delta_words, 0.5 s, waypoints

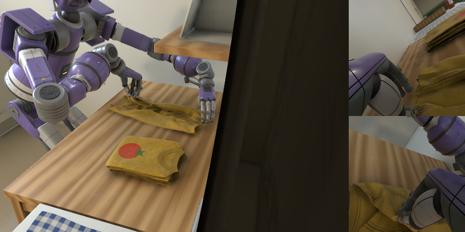R -164 512 1097, 1 100 1, 80 -2 61, 0, tips 16 41 125, 22 49 125, 8 49 125, -13 47 122. L 135 567 993, 1 91 -41, -2 41 91, 24, tips 15 -27 124, 21 -66 125, 4 -66 125, -13 -67 121. Base. Camera 592, 2 49 87, 100 -3 0

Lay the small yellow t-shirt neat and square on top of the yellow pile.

R left 8 down 20 near 10 tipnear 1 cw 4 tipleft 1 open 1t504538479i496477488m497489493r500501500 L down 1 tipaway 0 open 1t500501500i500499500m500500500r500500500 B500500500
